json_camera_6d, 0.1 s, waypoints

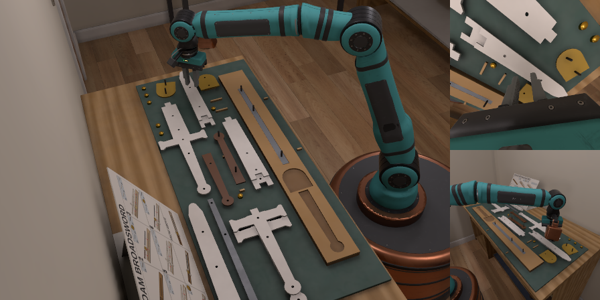R -116 -239 1779, 6 71 70, -93 -22 30, 23. Base. Camera 1167, -5 -71 -70
{"arm": {"position": [-0.116, -0.239, 1.779], "rotation": [-0.370, 0.666, -0.648, -0.927, -0.222, 0.302], "gripper": 0.023}, "base": [0.000, 0.000, 0.000]}

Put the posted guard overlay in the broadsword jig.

{"arm": {"position": [-0.182, -0.254, 1.804], "rotation": [-0.864, 0.386, -0.325, -0.501, -0.584, 0.638], "gripper": 0.023}, "base": [0.000, 0.000, 0.000]}
